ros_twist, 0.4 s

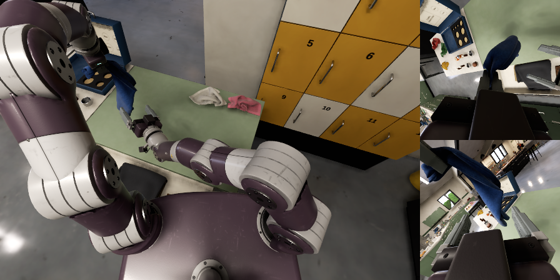R 484 296 471, 80 60 2, 53 -68 -50, 94. L 539 373 633, 38 28 -88, -69 -54 -47, 8. Base. Head 0 60. Camera 9 2 1062, 50 0 -87, 0 -100 0

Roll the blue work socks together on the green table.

right_twist: {linear: {x: 0.000, y: 0.000, z: 0.000}, angular: {x: 0.00, y: 0.00, z: 0.00}}
right_gripper: {position: 0.094}
left_twist: {linear: {x: 0.002, y: 0.004, z: 0.107}, angular: {x: 0.19, y: -0.22, z: 0.00}}
left_gripper: {position: 0.005}
cmd_vel: {linear: {x: 0.000, y: 0.000}, angular: {z: 0.000}}
head: {pan: 0.00, tilt: 0.00}
